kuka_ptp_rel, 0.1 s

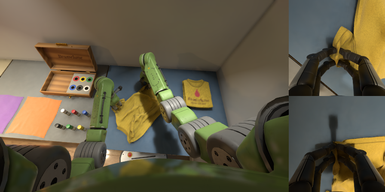R joints -15 21 19 54 141 116 -67, 567 -72 12, -1 -1 -100, -73 -68 1, 0, tips 18 -11 144, 18 5 143, -18 7 143, -18 -9 144. L joints -7 -25 55 67 42 -121 91, 433 156 13, 0 0 -100, -73 -68 0, 0, tips 18 9 144, 18 -7 143, -18 -8 144, -18 8 143. Torso joints 732. Base. Head -6 63. Camera 95 -6 778, 45 -5 -89, -10 -100 0

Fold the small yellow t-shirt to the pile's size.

R: PTP_REL {A1 0.07, A2 -0.18, A3 0.05, A4 0.13, A5 0.00, A6 0.00, A7 -0.06}
R: SET_middle({middle_x 0.0, middle_y -1.1, middle_z -0.1})
